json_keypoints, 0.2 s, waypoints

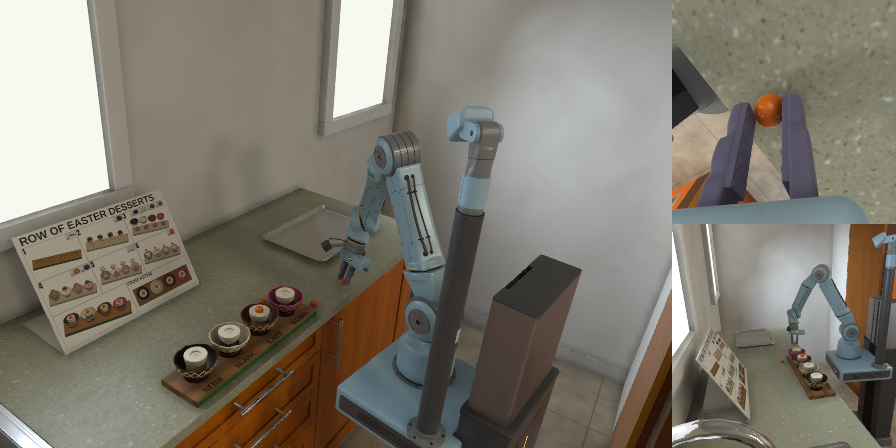R 417 -82 35, 8 34 -94, 97 -24 0, 20. Base. Camera -422 1034 884, 56 -71 -43, -76 -64 7
{"arm": {"points": [407.1, -123.3, 147.6, 397.6, -77.5, 35.3, 436.7, -87.3, 35.3]}, "base": [0.0, 0.0, 0.000]}

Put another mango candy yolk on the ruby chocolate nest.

{"arm": {"points": [408.1, -109.3, 179.6, 398.8, -63.5, 67.3, 437.6, -73.2, 67.2]}, "base": [0.0, 0.1, 0.000]}
